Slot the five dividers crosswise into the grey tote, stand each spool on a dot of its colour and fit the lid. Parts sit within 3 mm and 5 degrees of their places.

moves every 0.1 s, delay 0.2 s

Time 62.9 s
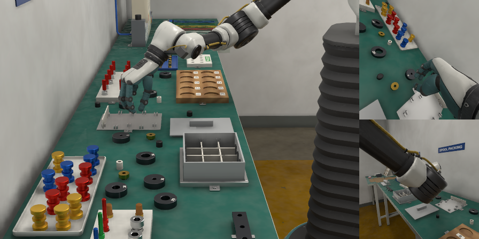C520 R463614592493600495414492450013t515533624i524561625m506561625r490540566l479539560e545572664

R467500536500521501500
R467500536501521500500
R470500533501519500500
R474501530500517500500
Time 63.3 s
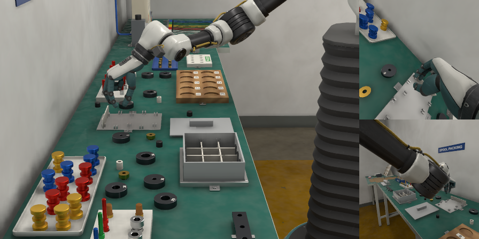C520 R449615606492600497403491475013t515533624i524561625m506561625r490540566l479539560e542569663

R482505521500512501500
R490508512500507501500
R498508504
R501505502
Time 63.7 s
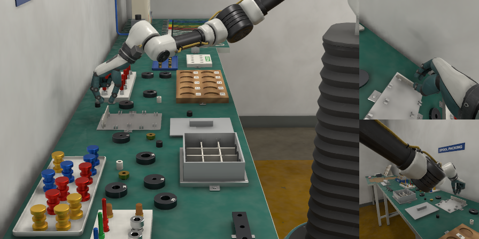C520 R439616617492600499400492497013t515533624i524561625m506561625r490540566l479539560e540566656

R502502501
hold
hold
R502497501500501500500
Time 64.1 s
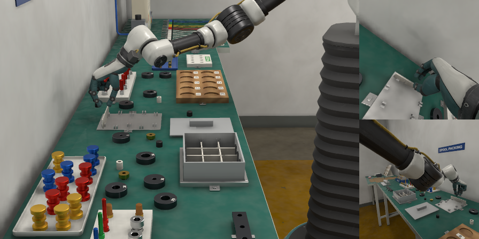C520 R438619618491600499400491500013t515533624i524561625m506561625r490540566l479539560e540566654

hold
hold
R502498500
R502502500
R502510501
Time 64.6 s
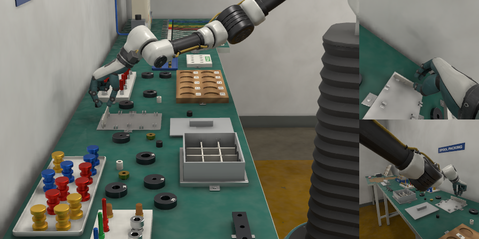C520 R438619618491600500400491500013t515533624i524561625m506561625r490540566l479539560e540566653

R502516501
R503519501501500500500
R502515501
R503508501
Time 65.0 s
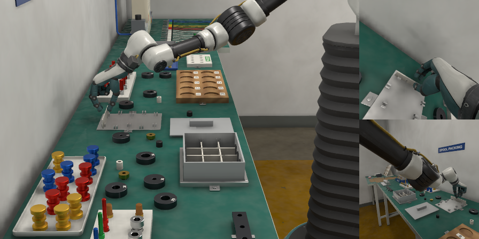C520 R438624618492600499400492500013t515533624i524561625m506561625r490540566l479539560e541567651

hold
hold
hold
hold
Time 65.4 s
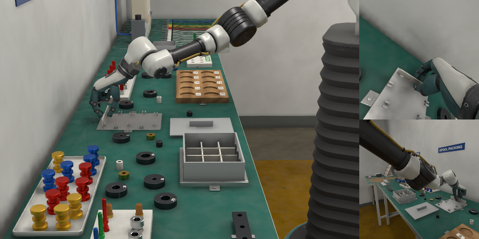C520 R438628618492600500400492500013t515533624i524561625m506561625r490540566l479539560e541567648

hold
hold
R503497502
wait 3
Rt500504500i500495500m500495500
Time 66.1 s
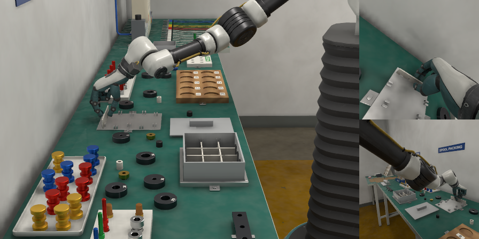C520 R438628619492600501400492500013t515533624i524561625m506561625r490540566l479539560e541567649

hold
Rt500504500i500495500m500494500
Rt500504500i500495500m500494500
Ri500495500m500494500
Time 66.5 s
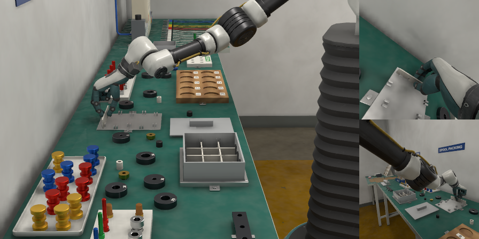C520 R438627619492600500400492500006t515536624i524556625m506557626r490540566l479539560e541567649

Rt500504500
Rt500503499i499499499m500498498
Rt501508497i498498498m499497497r500501498l500500498
R502496500t501512496i498496498m499495497r500500497
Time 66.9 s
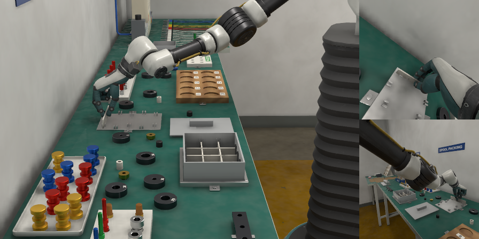C520 R438627619491600500400491500000t515537625i524553626m507552626r490540566l479539560e541567649

R502488500t501511496l501500497
R503479499i499495498m500494497r500500497
R509470493500496501500r500500497l501501497
R517468483500491500500r500500497
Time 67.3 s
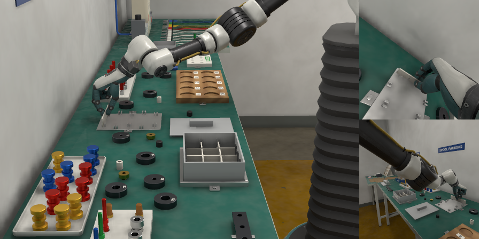C520 R438625618491600500400491500000t515539624i523553625m506553626r490540563l479539557e541567649

R526474472500485500500
R533483463500481500500r500500497l500500498
R537490458500479500500
R537491457500479499500
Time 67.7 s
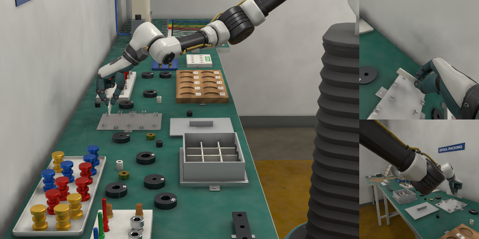C520 R444616611491600500401491488000t515539624i523553625m507553625r491540560l479540555e541568658

R537492457499479499500r499501498l500501498
R536492458499479499500
R536492458499479500500
R536491458500479500500
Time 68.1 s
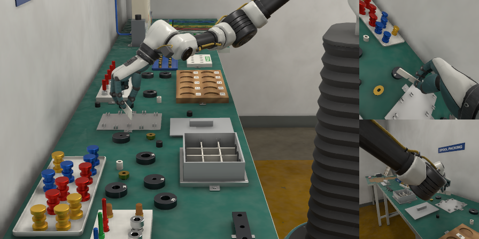C520 R458613595492600497408491461000t515539624i523553625m507553625r490541557l479540552e544571661

R536491458500479500500r500502499l500501499
R536491457500479499500
R536492457500479500500
R536492457500479500500
